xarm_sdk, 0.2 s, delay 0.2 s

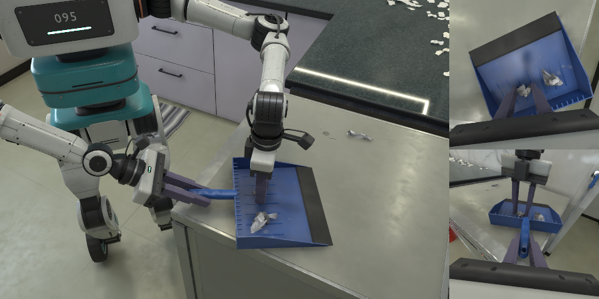R 504 228 38, 21 82 -53, 97 -25 0, 22. L 518 370 25, -1 0 -100, 87 -49 0, 39. Camera 1060 128 728, -70 19 -69, 28 96 -2
right.set_servo_cartesian([504.2, 228.3, 38.5, -179.9, -57.9, 75.2])
right.set_gripper_position(144)
left.set_servo_cartesian([518.3, 369.9, 25.5, -179.8, 0.3, 60.5])
left.set_gripper_position(259)

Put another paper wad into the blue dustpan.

right.set_servo_cartesian([504.0, 228.4, 38.6, -179.7, -57.9, 75.0])
right.set_gripper_position(0)
left.set_servo_cartesian([518.2, 370.1, 18.8, -180.1, 0.3, 60.6])
left.set_gripper_position(421)
